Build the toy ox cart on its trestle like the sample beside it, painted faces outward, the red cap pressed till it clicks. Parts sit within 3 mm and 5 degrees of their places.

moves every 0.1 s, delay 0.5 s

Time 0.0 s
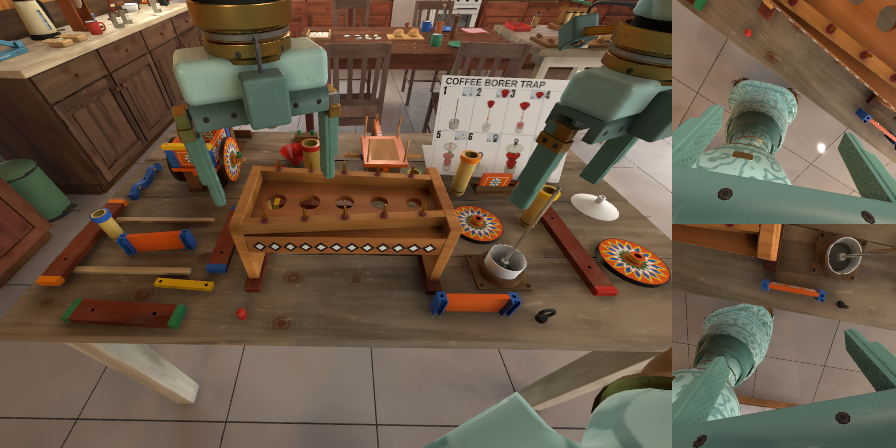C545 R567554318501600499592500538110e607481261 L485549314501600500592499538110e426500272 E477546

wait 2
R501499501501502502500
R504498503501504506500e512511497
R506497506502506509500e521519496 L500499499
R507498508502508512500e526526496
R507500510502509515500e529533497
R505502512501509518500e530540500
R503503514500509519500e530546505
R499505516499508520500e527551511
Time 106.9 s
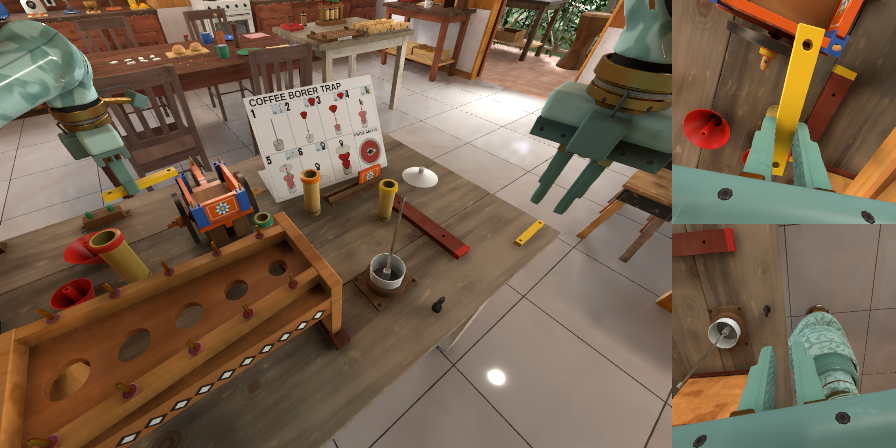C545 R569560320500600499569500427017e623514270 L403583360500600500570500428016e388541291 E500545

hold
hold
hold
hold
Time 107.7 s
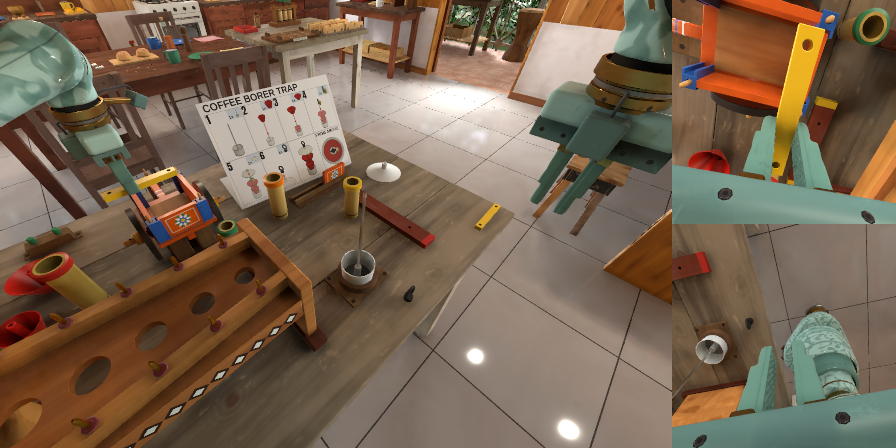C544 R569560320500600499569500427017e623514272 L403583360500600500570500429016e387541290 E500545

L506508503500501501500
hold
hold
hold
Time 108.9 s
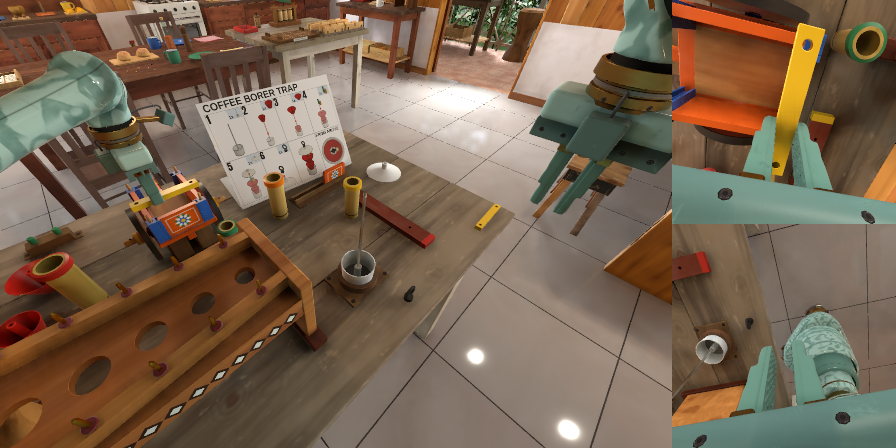C544 R569560320500600499569500427017e623514272 L410592362500600500567500426016e391545293 E500545

L500508500
L500507499
L500504499
hold
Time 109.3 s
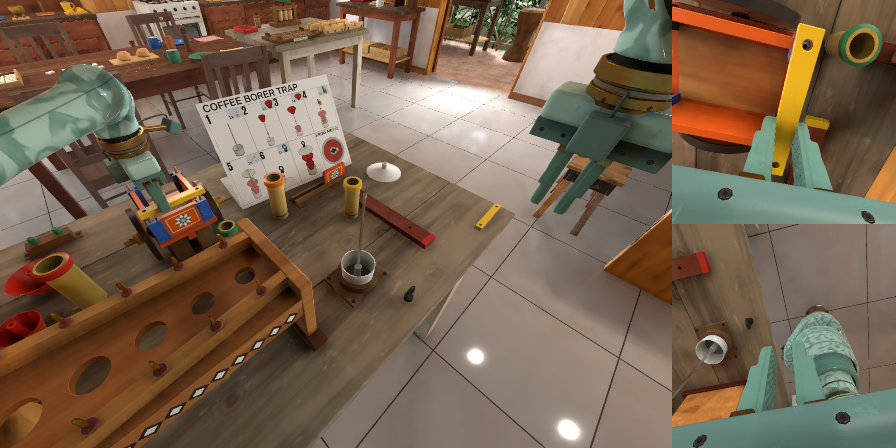C544 R569560320500600499569500427017e622514272 L412596361501600500568499426016e390547292 E500545

L500500500
hold
L500500500500500500513
hold
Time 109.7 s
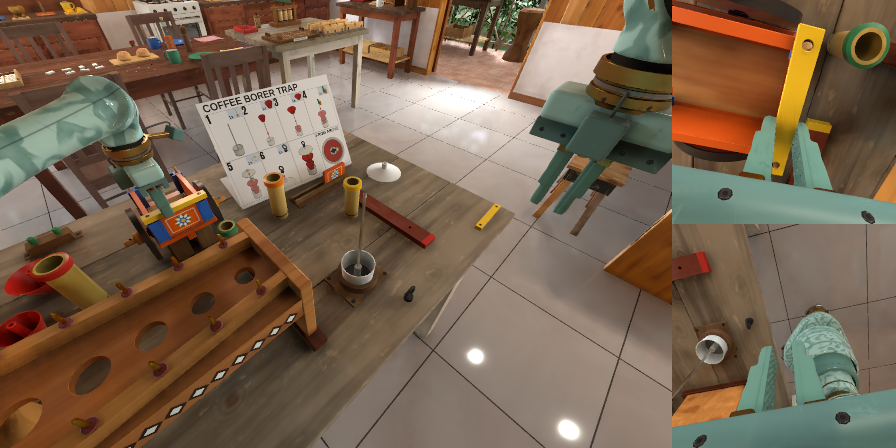C544 R569560320500600499569500427017e623514272 L412600361501600500568499426016e390549292 E500545

hold
hold
L500497499
L501484498
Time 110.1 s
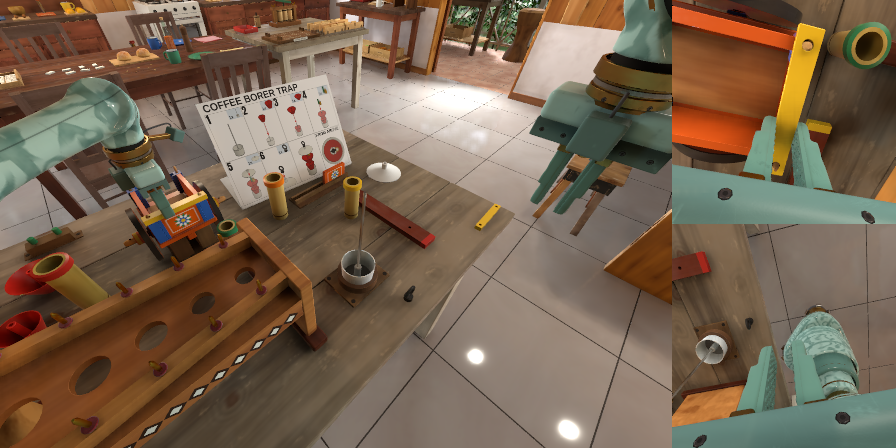C544 R569560320500600499569500427017e622514273 L412600361501600500568499426016e390549292 E500545

L502470496
L509464484
L516466472
L521469464
L523471460
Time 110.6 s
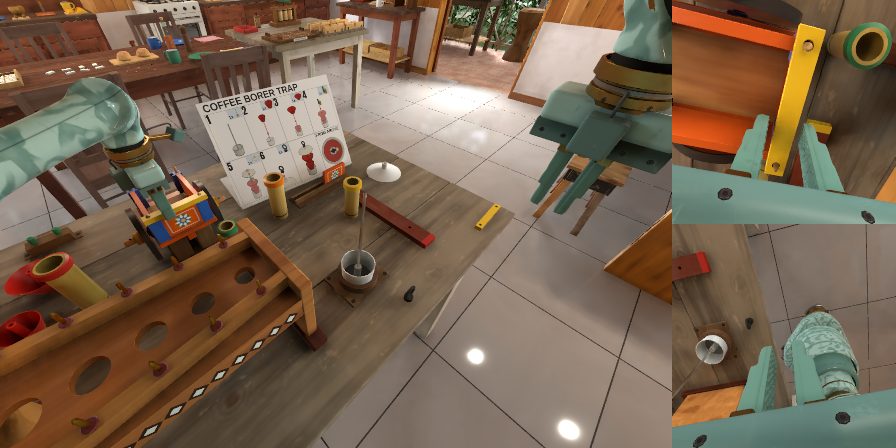C544 R569560320500600499569500427017e623514272 L412600361501600500568499426029e390549292 E500545

L524472459
L524472459
L524472459
L523473460
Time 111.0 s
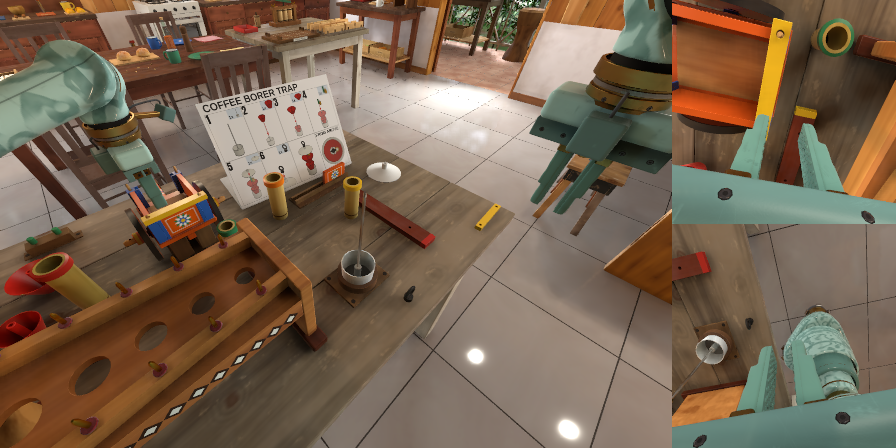C544 R569560320500600499569500427017e622514272 L416586354501600501568500426029e386542289 E500545

L520477466499500499500
L516483474
L509490485
hold
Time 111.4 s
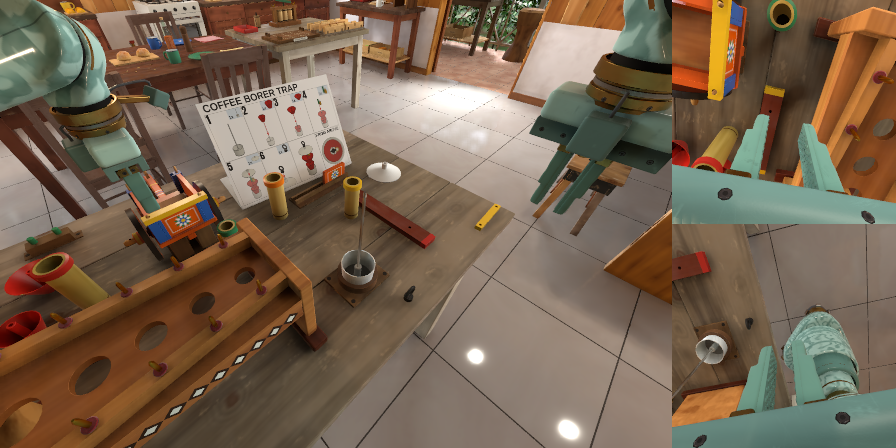C544 R569560320500600499569500427017e622514273 L426573337501600501568500426029e380534282 E500545

L500500499
hold
hold
B498502502
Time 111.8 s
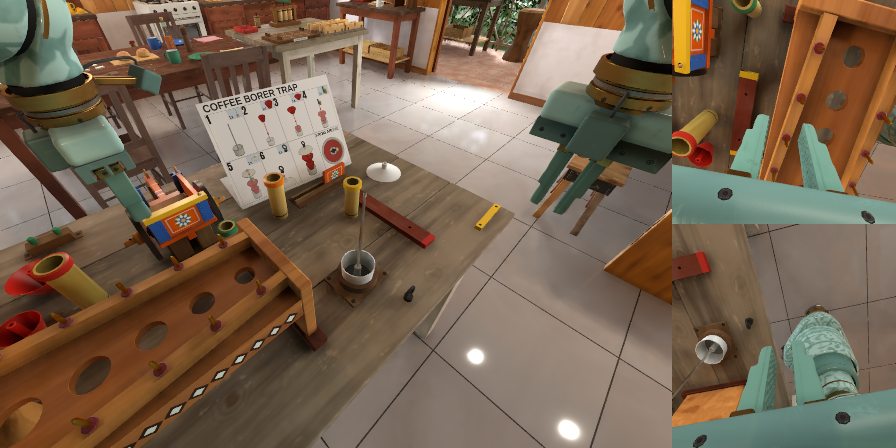C544 R569560320500600499569500427017e622514273 L435563322501600501568500426029e379527278 E500545

B494506505
B490511509
B486515514
B482518517
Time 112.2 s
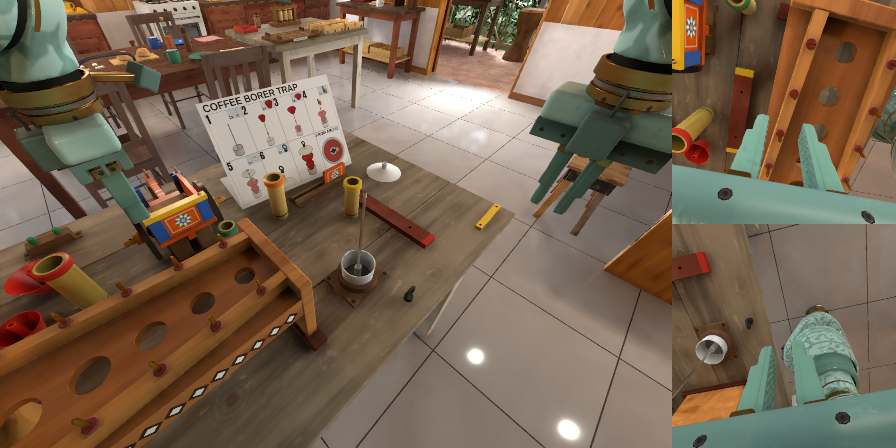C544 R569560320500600499569500427017e623514272 L436562321501600500568499426029e379526278 E500545

B479522520
B475525523
B472528527
B469531529
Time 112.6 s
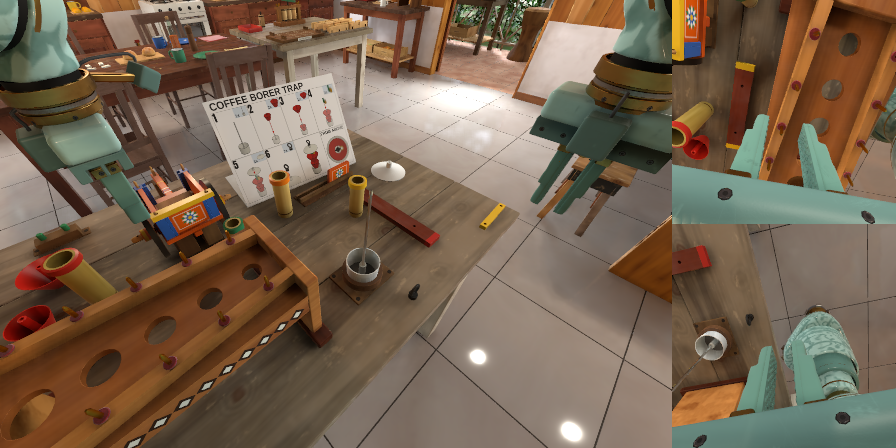C545 R569560320499600499569500427017e622514272 L435562321501600500568499426029e379526278 E500545

B467534531
B465535533
B464536534
B463537535
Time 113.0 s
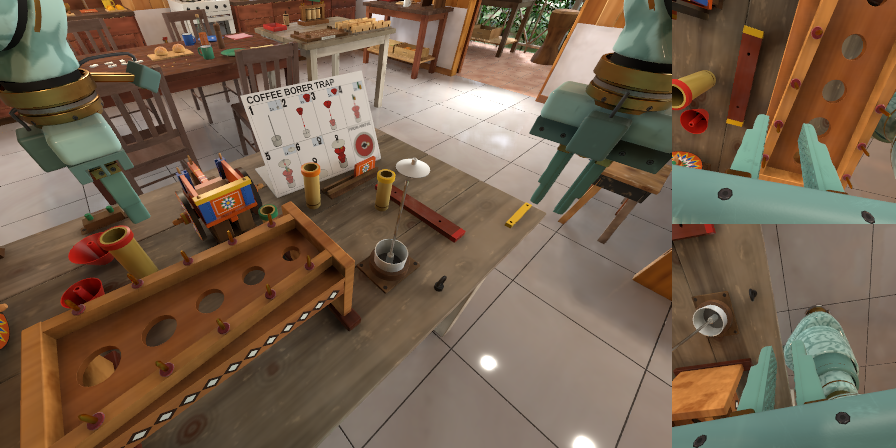C545 R569560320500600499569500427017e622514272 L436563321501600500568499426029e379526278 E500545

B463538535
B462538535
B463537535
B464536534
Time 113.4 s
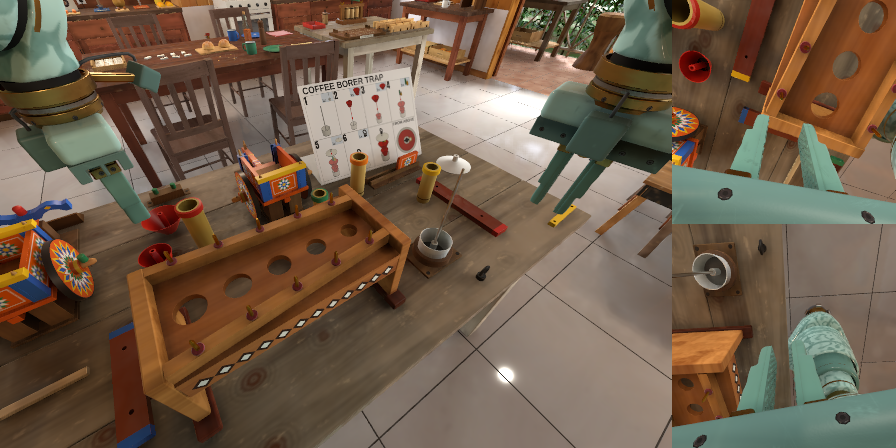C545 R569560320500600499569500427017e623514272 L436563321501600500568499426029e379526278 E500545

B465535533
B467533531
B470531528
B472528526
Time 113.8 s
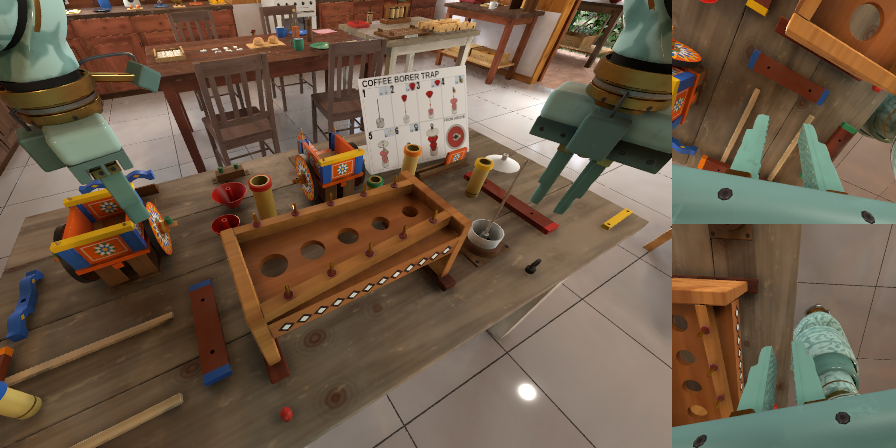C545 R569560320500600499569500427017e623514272 L436563321501600500568499426029e379526278 E500545

B475525524
B479522520
B483519516
B486515513
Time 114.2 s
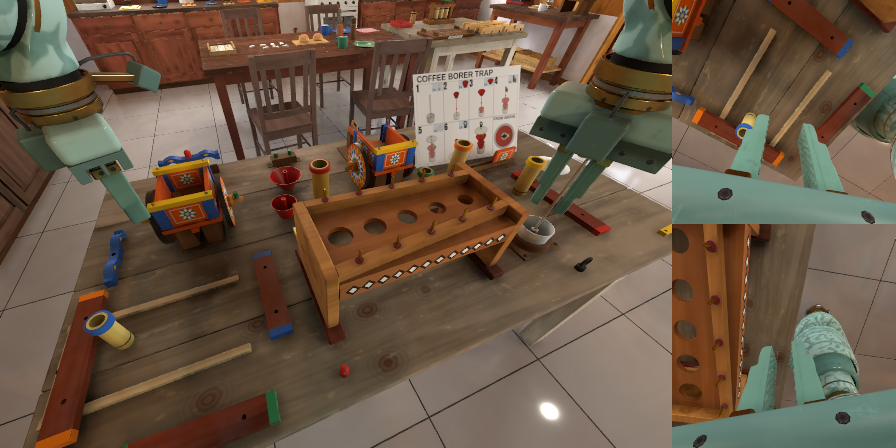C544 R569560320500600499569500427017e623514273 L436563321501600500568499426029e379526278 E500545

B490510510
B494506506
hold
hold
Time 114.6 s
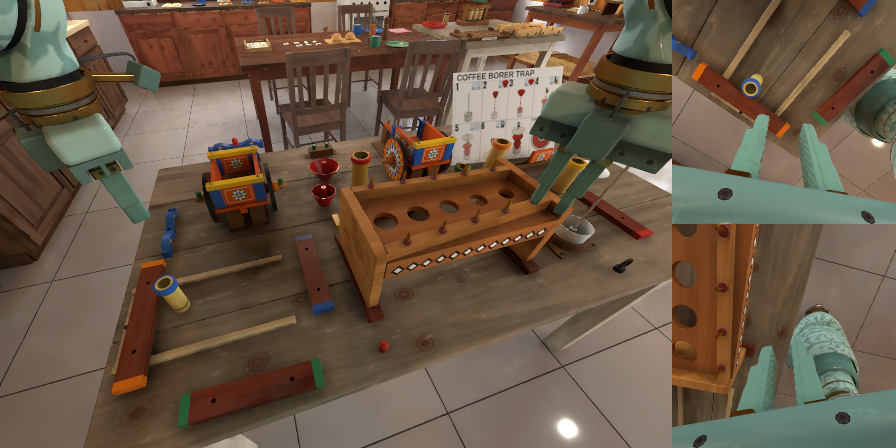C544 R569560320500600500569500427017e623514273 L436562321501600500568499426029e379526279 E500545

R493514498500494500540
R485529494500488500540
R479538492500485500538
R477542491500483500500
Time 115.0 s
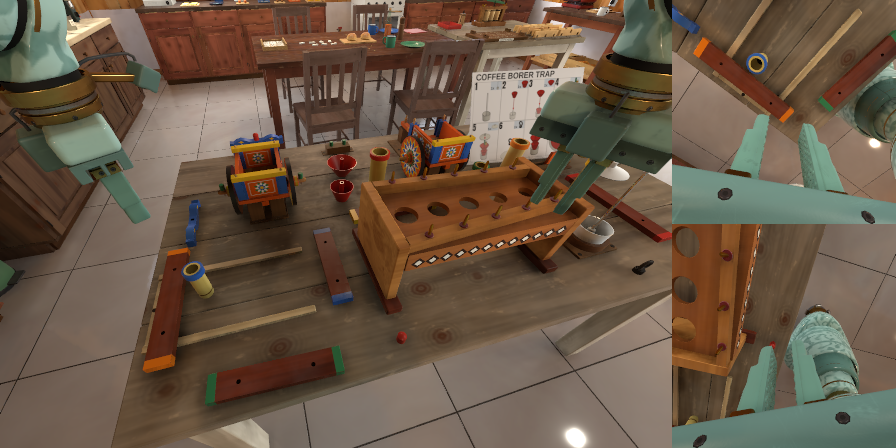C544 R569560320500600500569500427017e623514273 L436562321501600500568499426029e379526279 E500545

R476545491500482500500
R476546491501481501500
R476546491501481501500
R476545490500482500500
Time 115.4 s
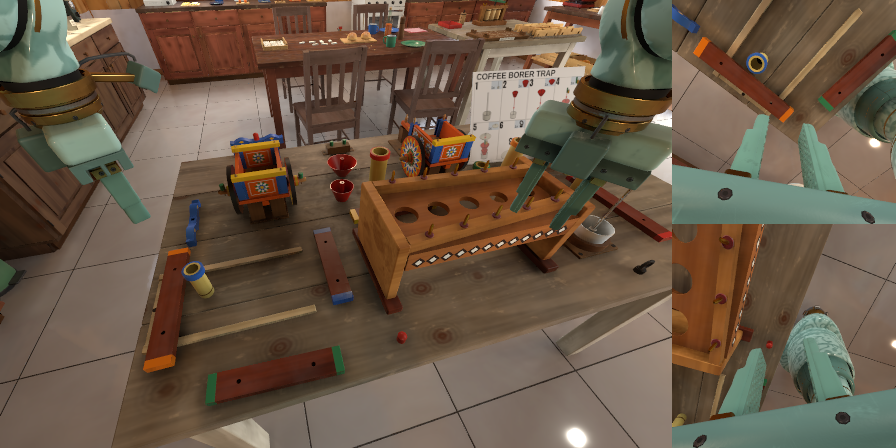C544 R566566319500600499575500434053e622517275 L436562321501600500568499426029e379526278 E500545

R476545490500482500500
R476546491500482500500
R478546492500483500500
R481545493501485501500
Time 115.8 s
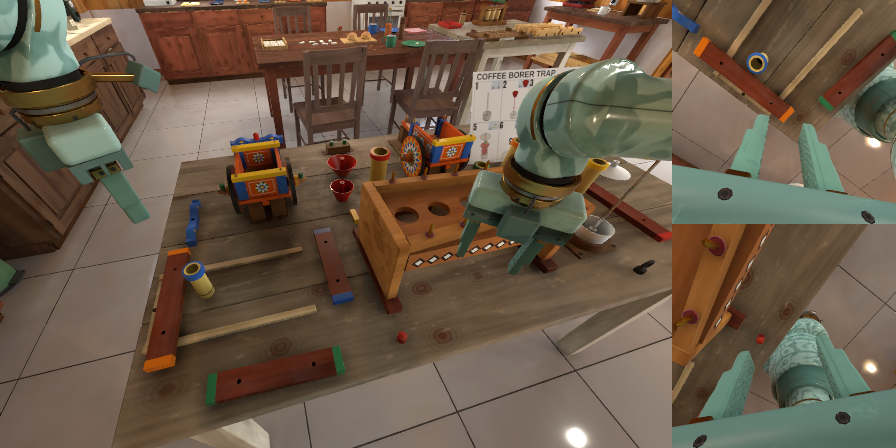C544 R555586315500600500590500456060e619526282 L436562321501600500568499426029e379526278 E500545

R489540496501491501500
R497532498
R500517500
R500505500
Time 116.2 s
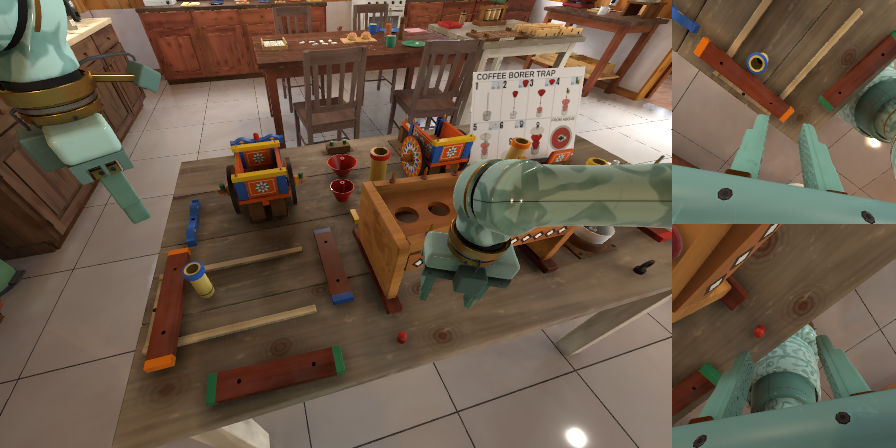C544 R545607311501600499599499483060e612538291 L436562321501600500568499426029e379526278 E500545

hold
hold
R491507500500500500478
R482516501
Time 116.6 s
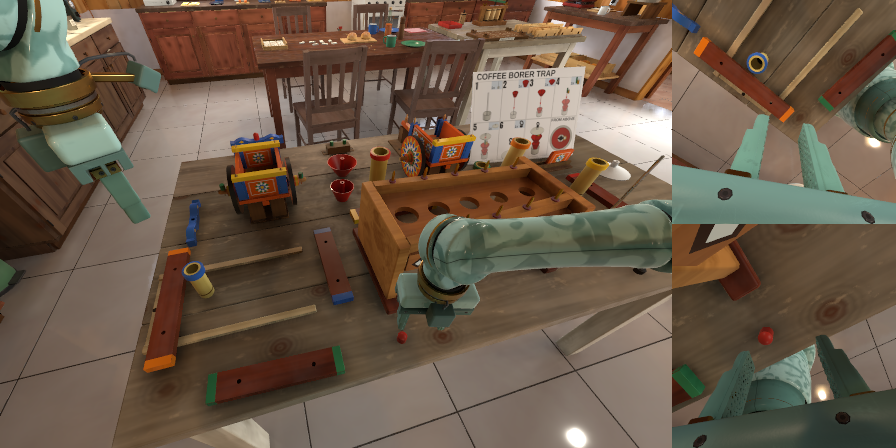C544 R539624309500600500600500497060e607550295 L436562321501600500568499426029e379526278 E500545

R485521501
R493523500
R498520499
R500514499
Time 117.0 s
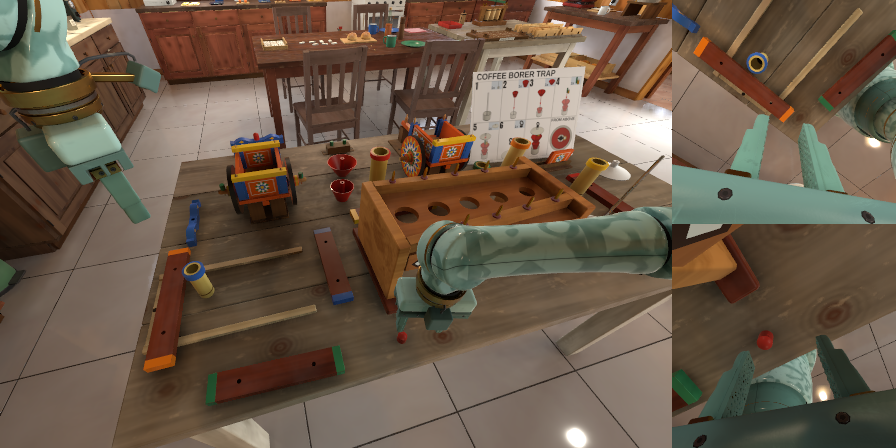C544 R538627309500600500600500497048e606552296 L436562321501600500568499426029e379526278 E500545

R500507500
hold
hold
R501499499500499500462
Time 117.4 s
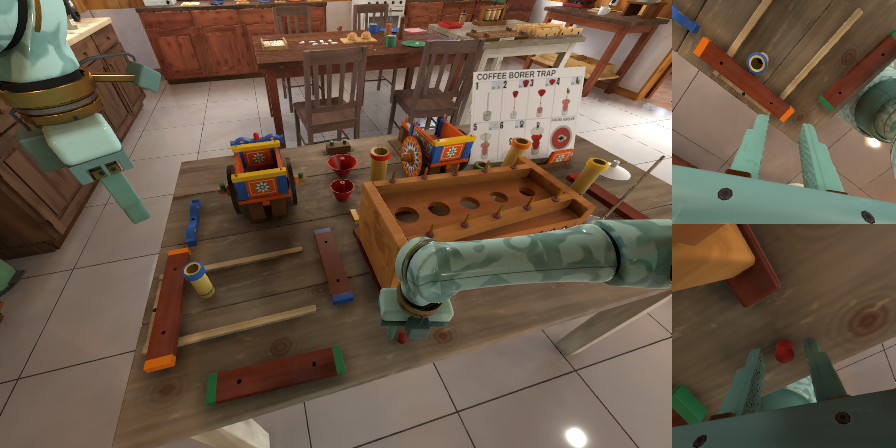C544 R534636309500600499600500497038e601557297 L436563321501600500568499426029e379526278 E500545

hold
R500499500500500500500
hold
hold
hold
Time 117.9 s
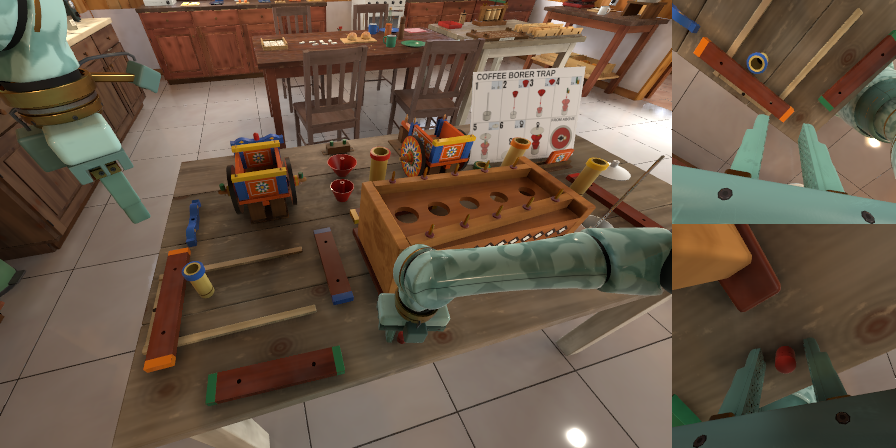C544 R534638309500600500600500497038e601560297 L436562321501600500568499426029e379526278 E500545

R500500499
R500498499
R500487499
R500475500
R500469500
R500467499
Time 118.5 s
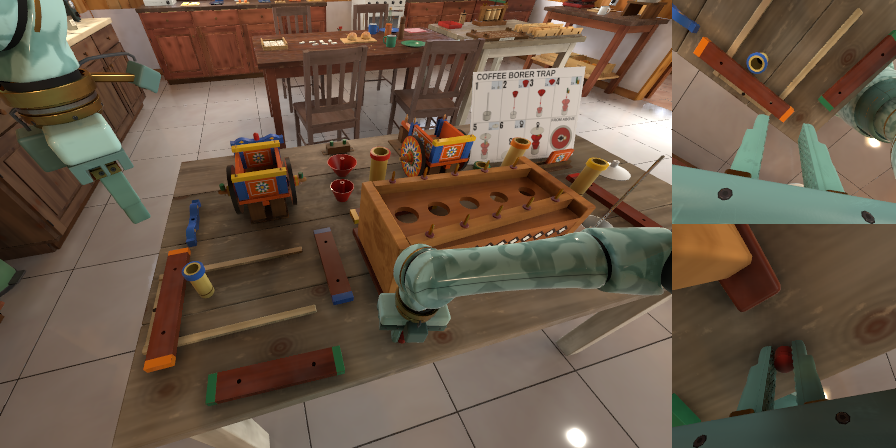C544 R534638309500600500600500498017e601560297 L436563321501600500568499426029e379526278 E500545

R500464500
R503459502
R512457507
R521457513
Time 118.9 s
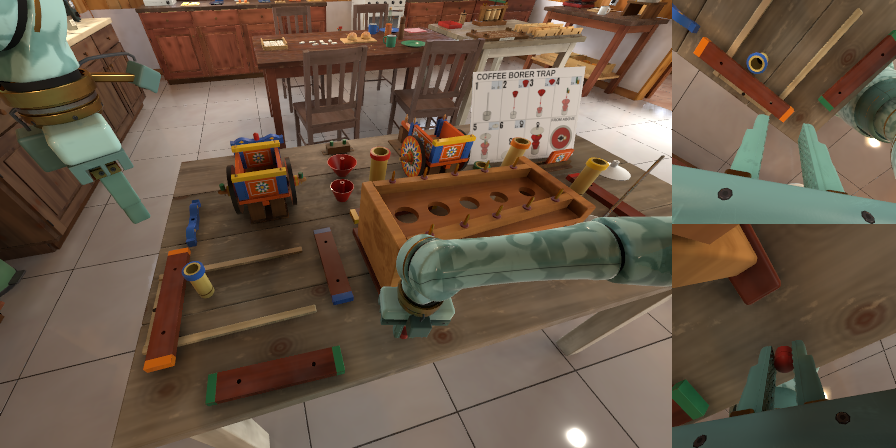C544 R534631309500600500600500498017e602556298 L436563321501600500568499426029e379526278 E500545

R527457517
R530459519
R530460519e517483483
R530459520e515485484
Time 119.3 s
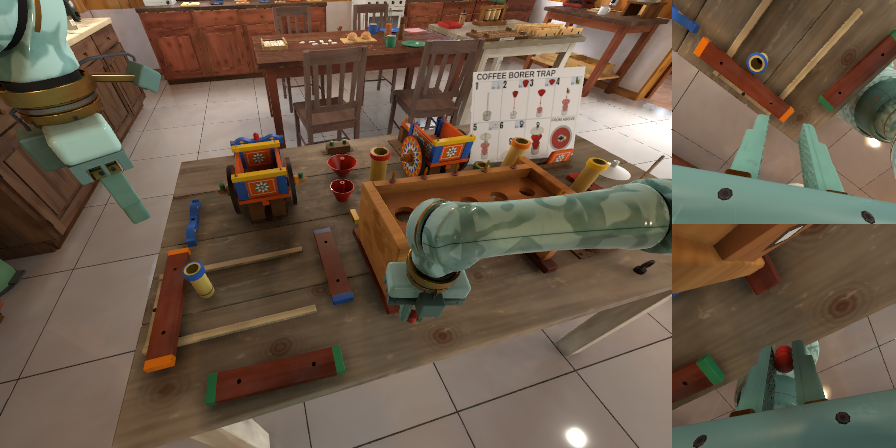C544 R535614310500600500600500498017e604545298 L436563321501600500568499426029e379526278 E500545

R530459520
R530460519
R530459519
R530459519
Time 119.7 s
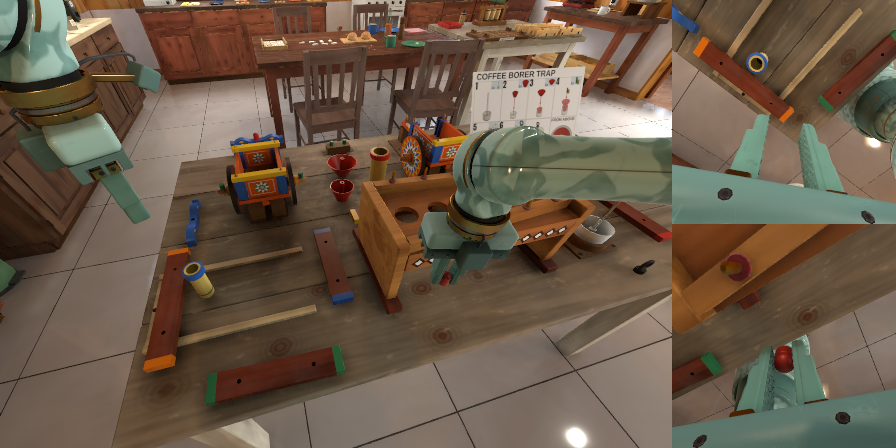C544 R547596318499600500600501498017e612534291 L436563321501600500568499426029e379526278 E500545

R530460519
R529461519
R524467516
R518475512
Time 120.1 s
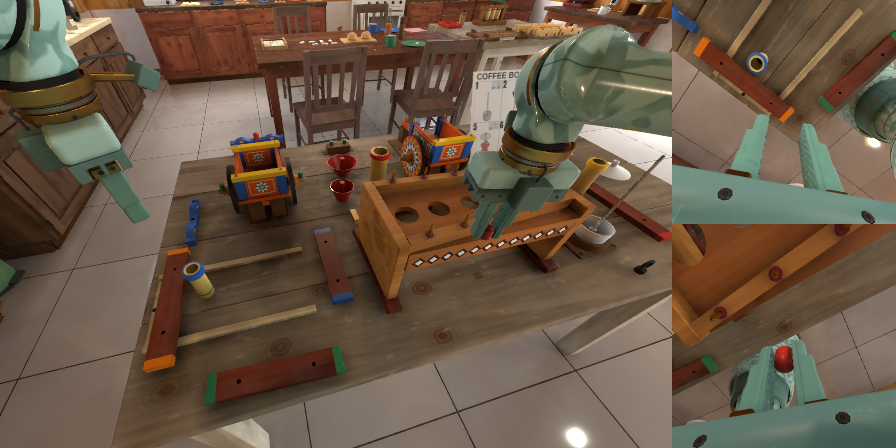C544 R560577326499600500600501498017e618527284 L436562321501600500568499426029e379526278 E500545

R510486506
hold
R501499500500501500500
hold
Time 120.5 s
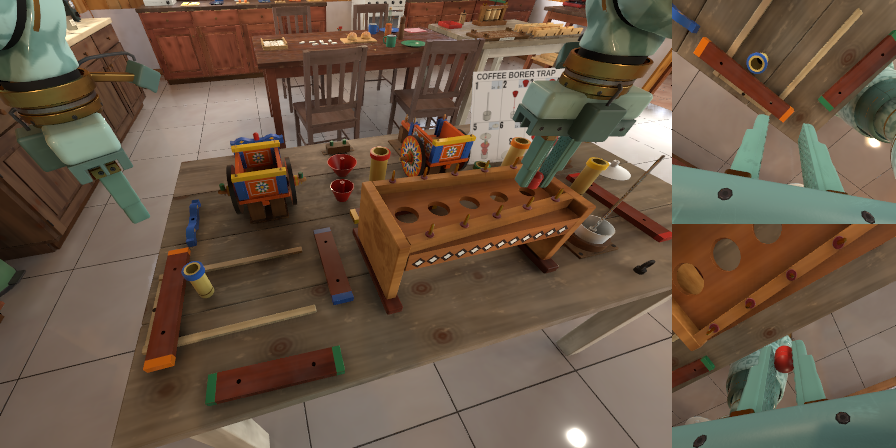C544 R573560335499600500600501498017e619520281 L436562321501600500568499426029e379526278 E500545

hold
hold
hold
R499500499
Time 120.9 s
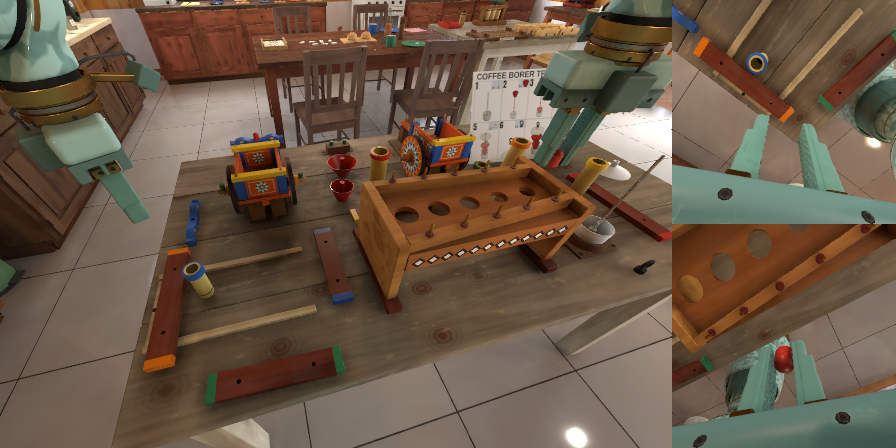C544 R577555337500600500600500498017e618517280 L436562321501600500568499426029e379526278 E500545

R499501499
R499500499
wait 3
B499502501
B497507504
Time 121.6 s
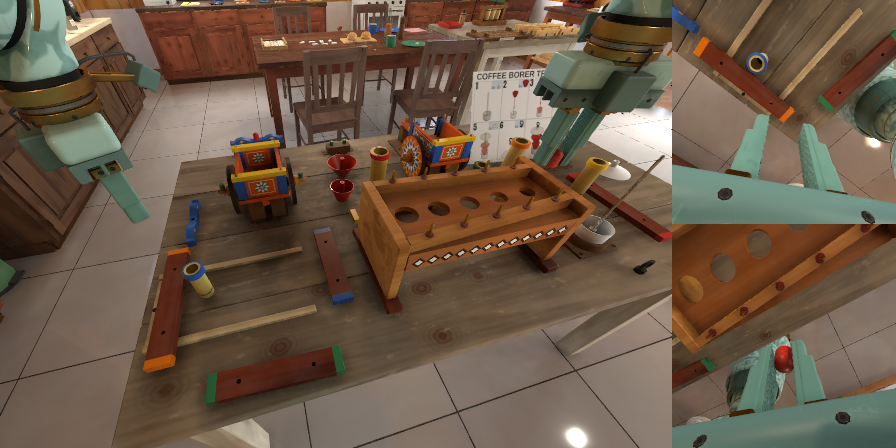C544 R577555337500600500600500497017e618517280 L436562321501600500568499426029e379526278 E500545

B495514508
B492522512
B489529516
B487534519
B485538522
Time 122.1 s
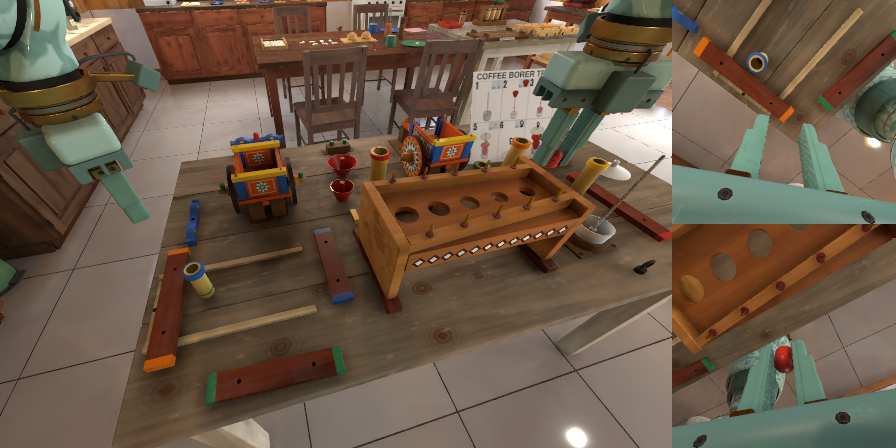C545 R576555337499600500600501497017e617517280 L436562321501600500568499426029e379526278 E500545

B483542524
B482545526
B482547527
B482547527
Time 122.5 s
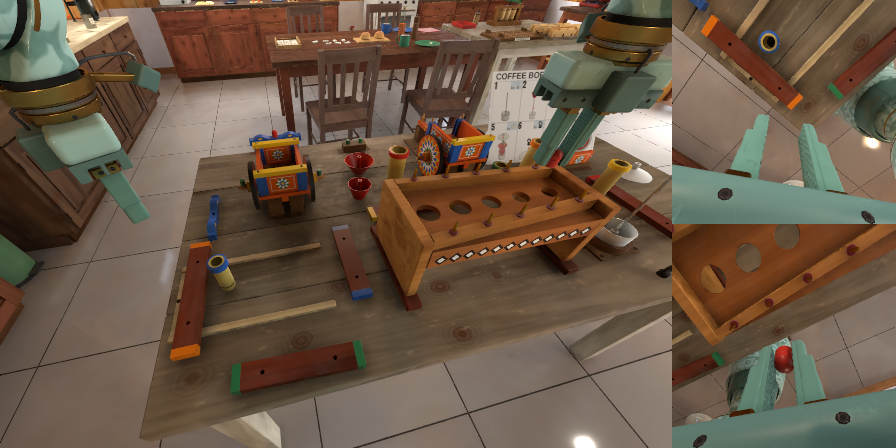C545 R576555337499600500600501497017e617517280 L436562321501600500568499426029e379526278 E500545

B482546526
R501500499 B483544525
B484541523
B486537521
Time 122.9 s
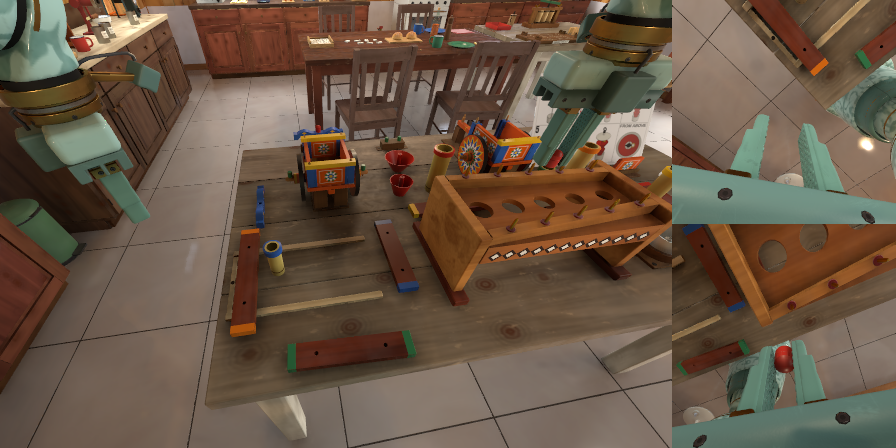C544 R576555337499600500600501497017e617517280 L436562321501600500568499426029e379526278 E500545

B488532518
B490525514
B493518510
B496511506
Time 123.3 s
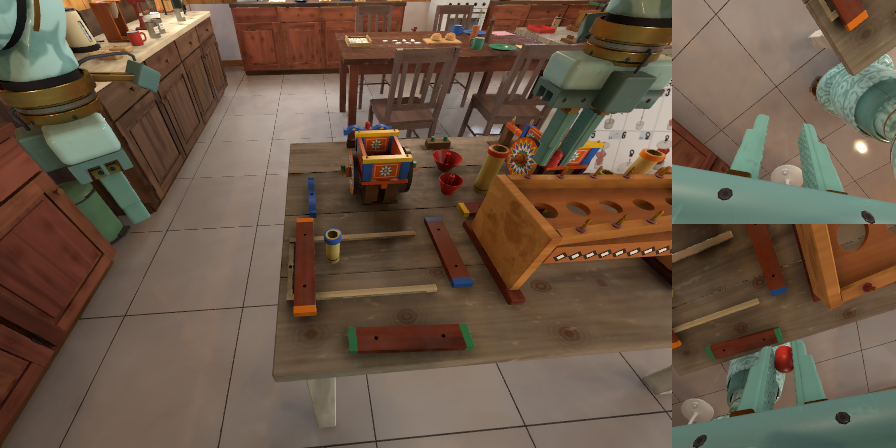C544 R577555337500600500600500497017e615517281 L436562321501600500568499426029e376526276 E500545

B498505502
B500503497
B500506490
B500510483
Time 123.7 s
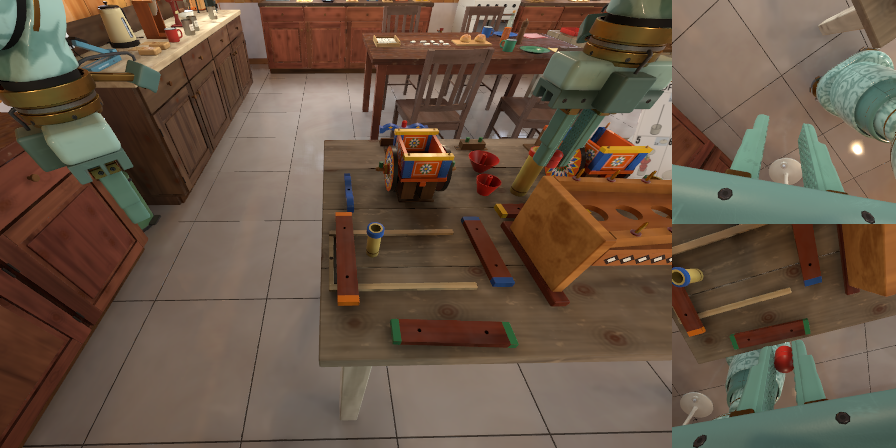C544 R577555337500600500600500497017e618517280 L436562321502600500568499426029e380526278 E500545

B500515477
B501519471
B501523464
B501526458
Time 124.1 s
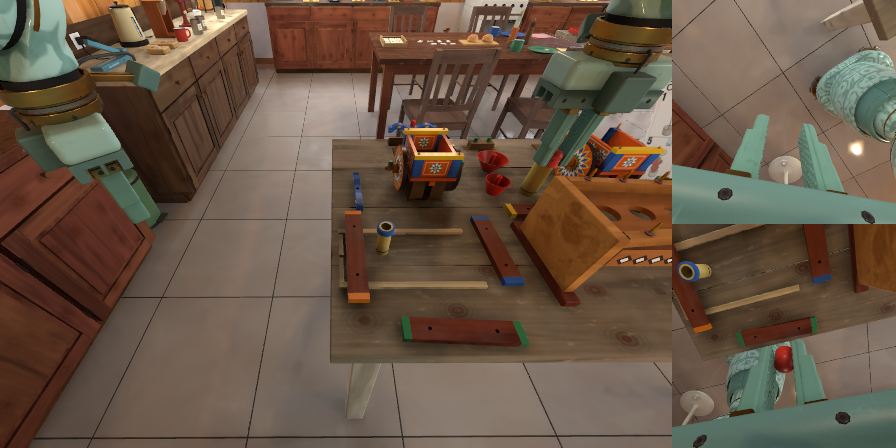C544 R577555337500600500600500497017e617517281 L436562321501600500568499426029e379526278 E500545

B501530452
B502533447
B502536442
B502539438
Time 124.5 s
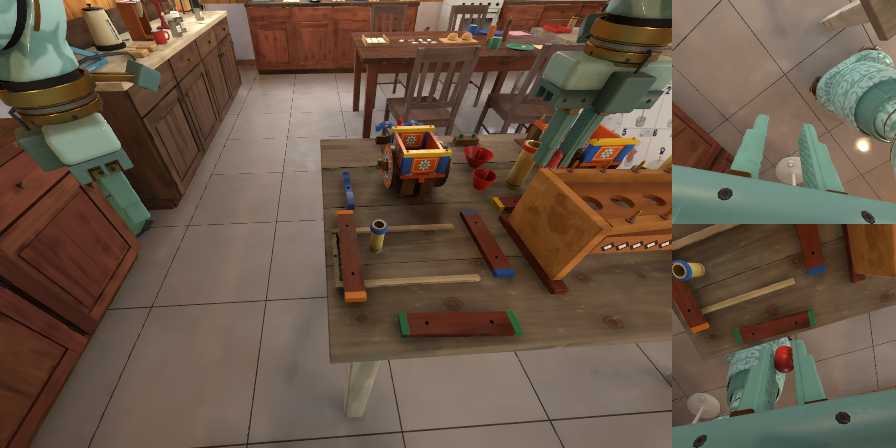C544 R577555337499600500600501497017e618517281 L436562321501600500568499426029e379526278 E500545

B502542433
B503544429
B503546426
B504548424
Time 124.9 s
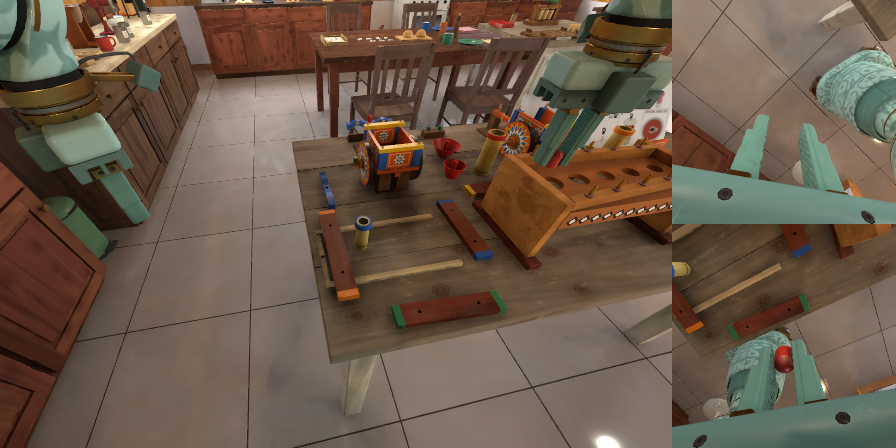C544 R577555337499600500600501497017e617517281 L436562321501600500568499426029e379526278 E500545

B504550421
B504551419
B503551418
B504552418
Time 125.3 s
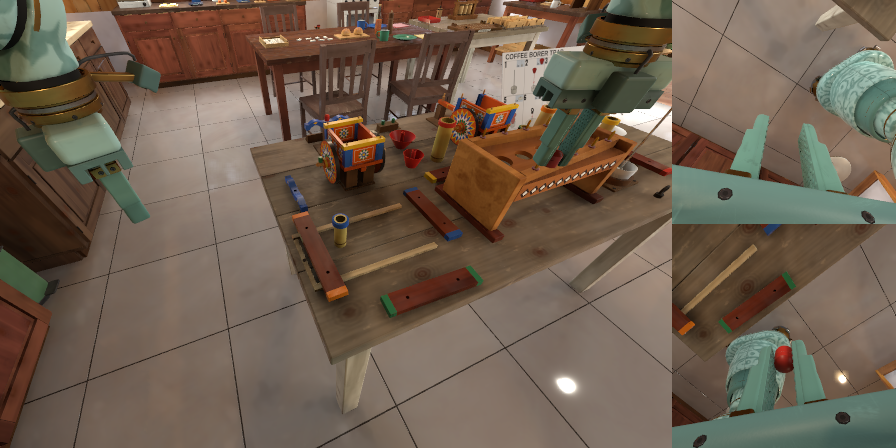C544 R577555337499600500600501497017e618517281 L436562321501600500568499426029e379526278 E500545

B504552418
B504552418
B504551418
B504550419
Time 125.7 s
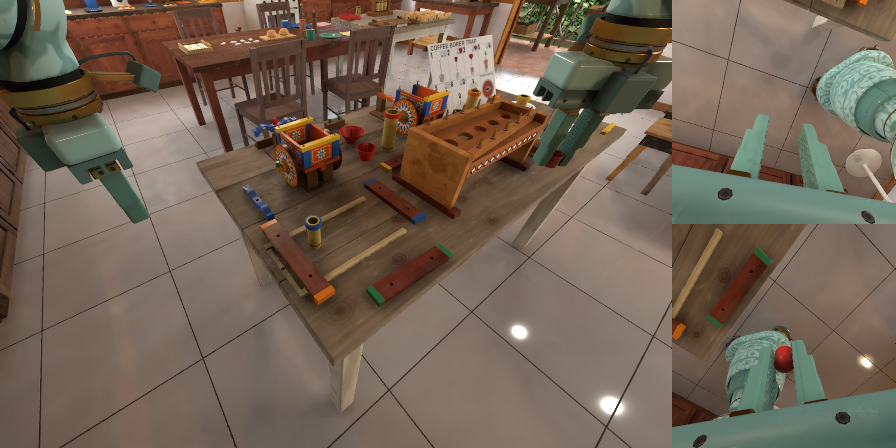C544 R577555337499600500600501497017e617517277 L436562321501600500568499426029e378526282 E500545

B503549422
B503547425
B503545427
B503543431
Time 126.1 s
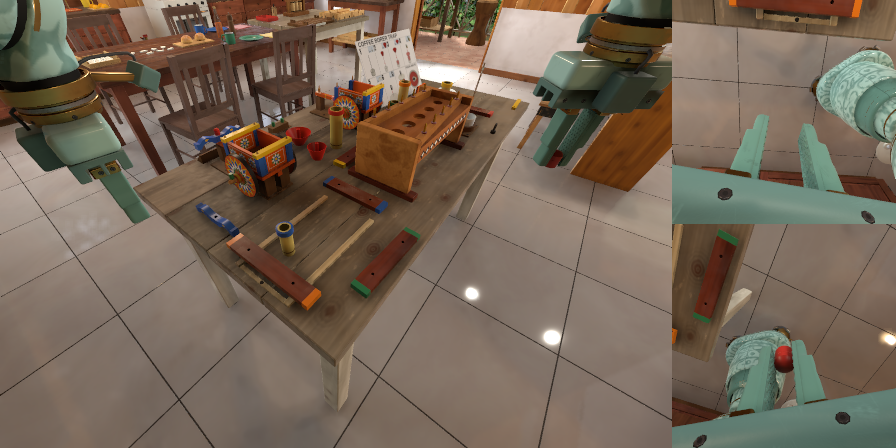C544 R577555337499600500600501497017e618517280 L436562321501600500568499426029e379526278 E500545

B502541435
B502539439
B502536444
B502532449
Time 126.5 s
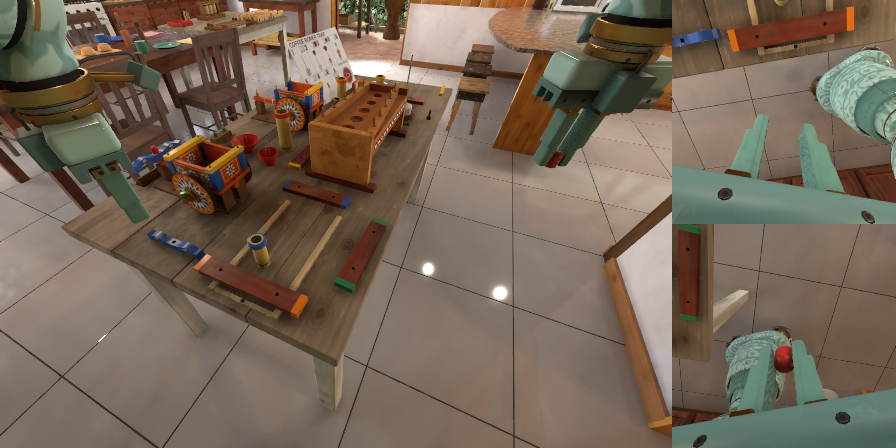C544 R577555337499600500600501497017e618517281 L436562321501600500568499426029e379526278 E500545

B501528454
B501525460
B501521466
B500517473
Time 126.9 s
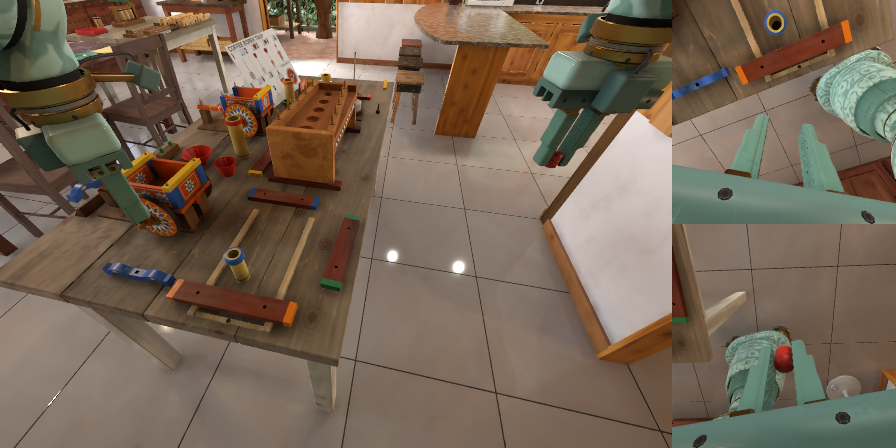C544 R577555337499600500600501497017e618517281 L436562321501600500568499426029e379526278 E500545

B500513479
B500509485
B500505492
B500503497
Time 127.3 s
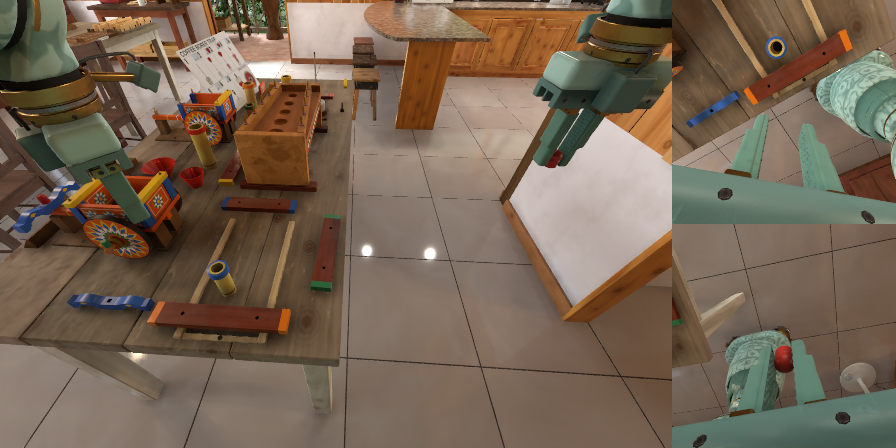C544 R577555337499600500600501497017e618517280 L436562321501600500568499426029e379526278 E500545

B500505498
B498510497
B497515495
B497520492
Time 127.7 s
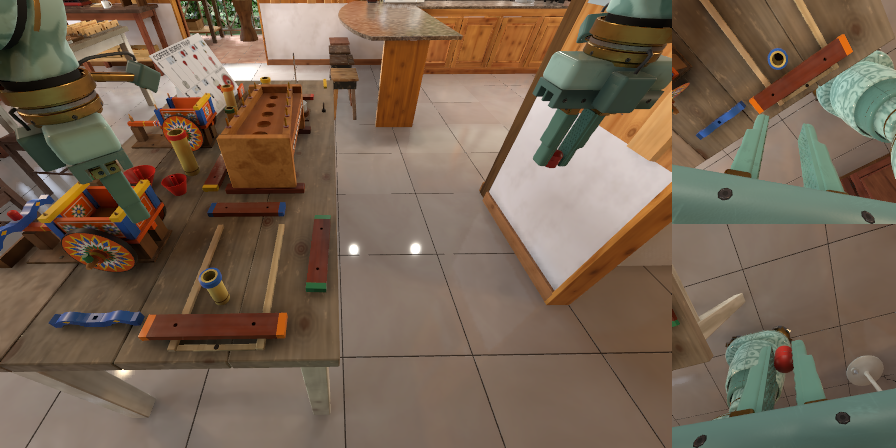C544 R577555337500600500600500497017e618517280 L436562321501600500568499426029e379526278 E500545

B496526490
B495531488
B494535486
B494539484
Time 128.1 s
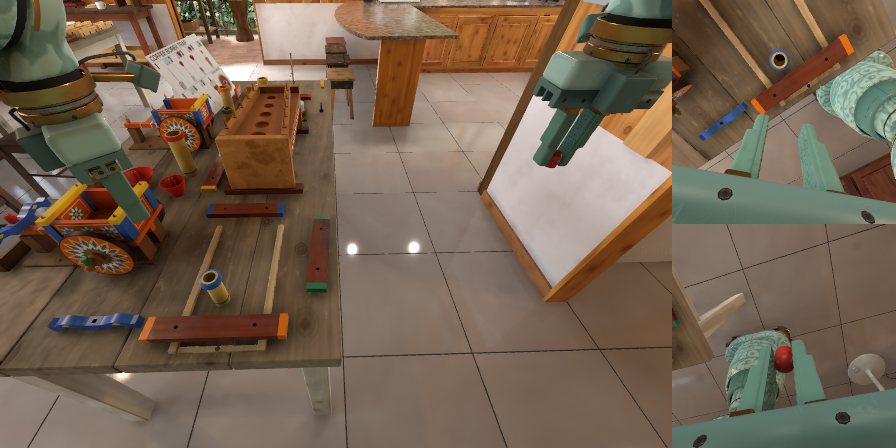C545 R576555337499600500600501497017e617517280 L435562321501600500568499426029e378526278 E500545

B493543483
B493546482
B493549481
B492551480
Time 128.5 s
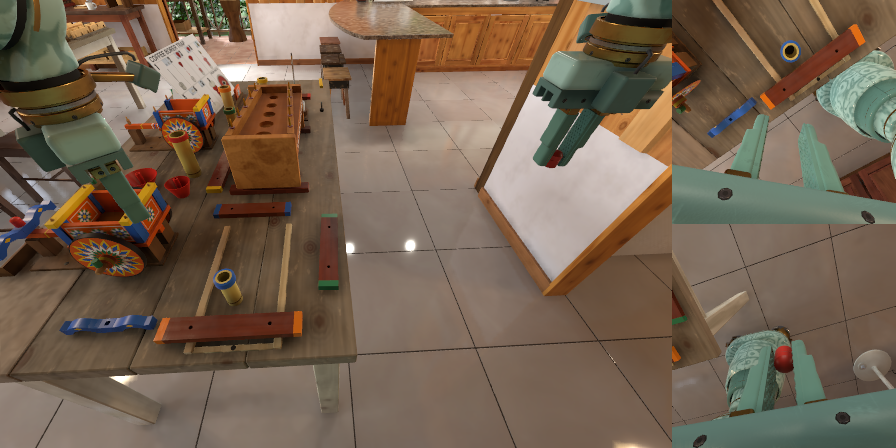C545 R576555337499600500600501497017e617517280 L436562321501600500568499426029e379526278 E500545

B492553479
B492555478
B491556478
B491557478
